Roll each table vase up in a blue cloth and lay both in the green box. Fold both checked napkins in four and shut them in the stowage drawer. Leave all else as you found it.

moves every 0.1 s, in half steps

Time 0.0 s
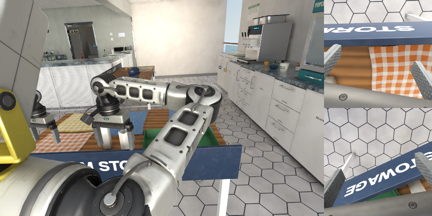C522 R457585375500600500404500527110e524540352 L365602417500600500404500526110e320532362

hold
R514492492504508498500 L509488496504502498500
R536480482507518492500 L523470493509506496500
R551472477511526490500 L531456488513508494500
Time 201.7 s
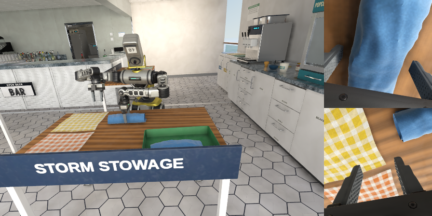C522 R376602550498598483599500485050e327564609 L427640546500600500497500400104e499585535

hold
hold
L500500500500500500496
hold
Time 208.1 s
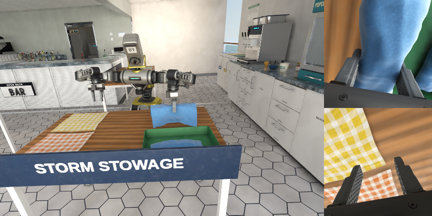C522 R377602550498598482599500485050e327564609 L515605493500600500502500400049e547571555

L511528469498500499500
L499536471
L499536471497500501500
L499536471
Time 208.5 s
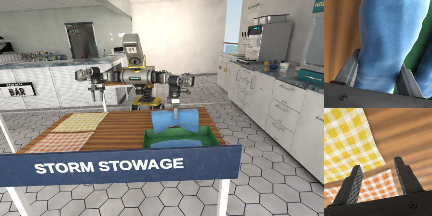C522 R376602550498598483599500485050e327564609 L515612487500600499501499400049e544573552

L499536474
L497530477498500499500
L498524480496500500500
L500520481
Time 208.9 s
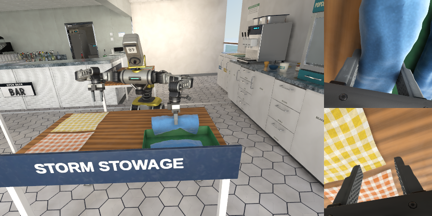C522 R376602550498598483599500485050e327564609 L515619482500600497501497400049e542575550

L500520481
L500518481498500499500
L500514481497500498500
L500514481496500500500
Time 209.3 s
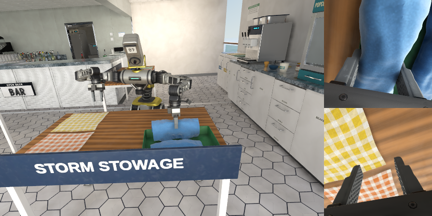C522 R376602550498598483599500485050e327564609 L515624477500600496501496400049e539576548

L501516479
L500522477497500501500
L498526476496500500500
L499526478496500500500
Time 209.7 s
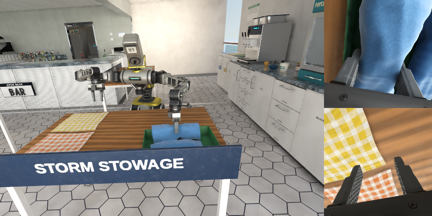C522 R376602550498598483599500485050e327564609 L515629472500600493501493400049e535578546

L500522484496500500500
L501518487
L498520487
L498526485
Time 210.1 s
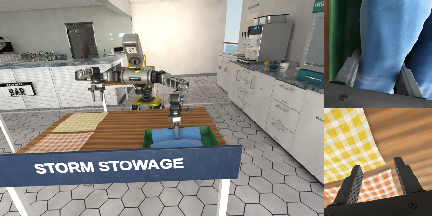C522 R376602550498598483599500485050e327564609 L515634469500600492501492400049e532580544

L500526484498500499500
L501516491
hold
L500498500
hold
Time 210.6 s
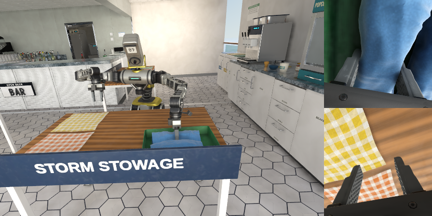C522 R376602550498598483599500485050e327564609 L515638467500600491501491400049e530582543

L500498500500500500513
L499500502
L499502502500500500526
hold
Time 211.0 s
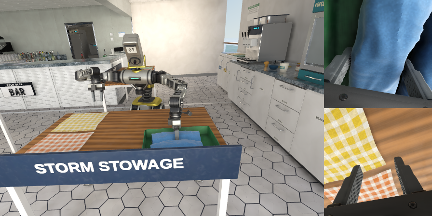C522 R376602550498598482599500485050e327564609 L515638467500600491501491400075e530582543

L501502503
L501500503
L500496500500500500503
L500478500
